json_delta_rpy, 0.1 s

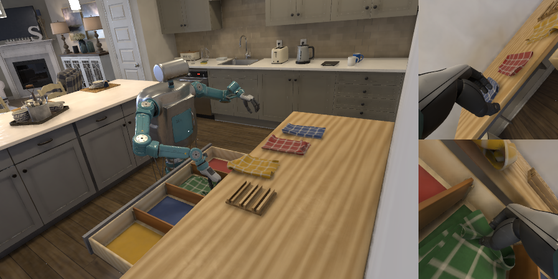R 590 -299 764, -10 0 -100, 100 0 -10, 1, tips 15 34 125, 19 50 125, 5 50 127. L 525 302 993, 39 0 -92, -90 20 -38, 36, tips 15 -22 124, 21 -72 125, 4 -72 125. Base. Camera 1324 -1215 1616, -56 71 -43, 81 58 -11

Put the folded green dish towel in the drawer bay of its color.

{"right": {"grip": 0.00, "thumb": {"thumb_x": -0.5, "thumb_y": -11.5, "thumb_z": 3.0}, "index": {"index_x": 0.8, "index_y": 12.0, "index_z": 3.0}, "middle": {"middle_x": -0.5, "middle_y": 9.0, "middle_z": 1.5}}, "left": {"grip": 0.38}}
